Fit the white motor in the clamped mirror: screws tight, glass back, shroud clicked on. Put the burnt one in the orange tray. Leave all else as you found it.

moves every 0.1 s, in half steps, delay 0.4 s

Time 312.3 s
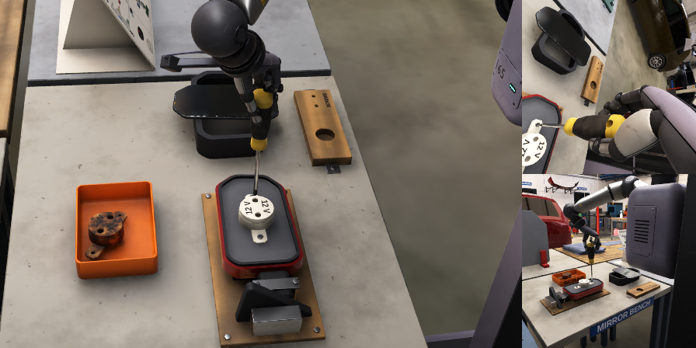C542 R509685494520597485547504588025t510517604i520554604m504555603r492536547e534615532

R501514494501656498500e531534632
R500514493501656498500e544520623
R498510492499646497500e549502603
R499500494498606499500
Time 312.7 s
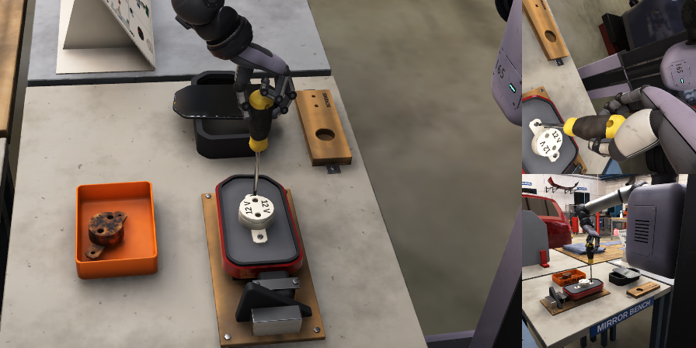C542 R510685493501597474598505519025t510517604i520554604m504555603r492536547e534619545

R498488496498550499500
R498488499498472499500
R500490500500408500500
R502494501500368500500t504529491i498486496m500487495
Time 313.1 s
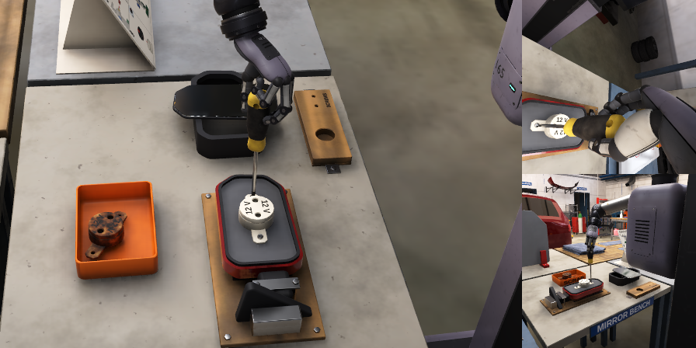C542 R509685493481597483578505438025t510517604i520554604m504555603r492536547e541621565

R502496501500352500500
R501496503500348500500
R501496503501346498500e468502388
R498498503503346499500
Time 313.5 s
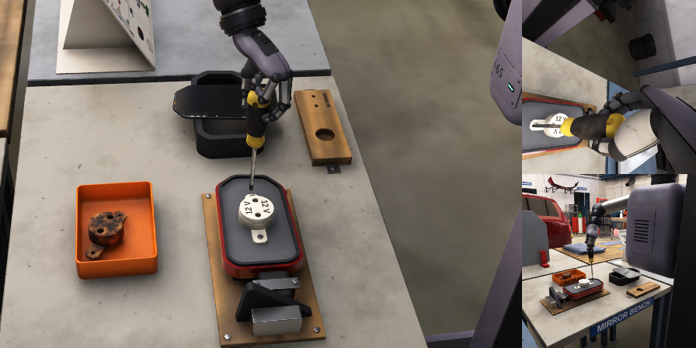C542 R509684493484597480587504451025t511518604i520556605m505556604r492536547e541621566

R497498501503346499500e491478403
R497496498502346501500t502528491i498485495e509448409
R497496498502346501500e524426419
R497496498502346501500e528426442
